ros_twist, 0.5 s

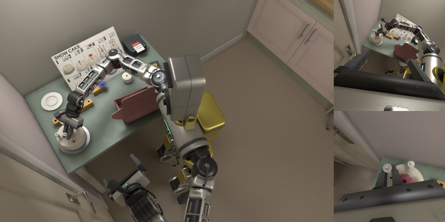R 561 -217 167, 54 46 -71, 65 -76 0, 14. L 347 139 496, 17 -80 -57, -92 -33 19, 110. Base. Camera 293 392 1360, -18 -41 -89, -93 38 2

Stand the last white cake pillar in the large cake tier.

right_twist: {linear: {x: -0.013, y: 0.000, z: -0.041}, angular: {x: 0.00, y: 0.00, z: 0.00}}
right_gripper: {position: 0.010}
left_twist: {linear: {x: 0.000, y: 0.000, z: 0.000}, angular: {x: 0.00, y: 0.00, z: 0.00}}
left_gripper: {position: 0.110}
cmd_vel: {linear: {x: 0.000, y: 0.000}, angular: {z: 0.000}}
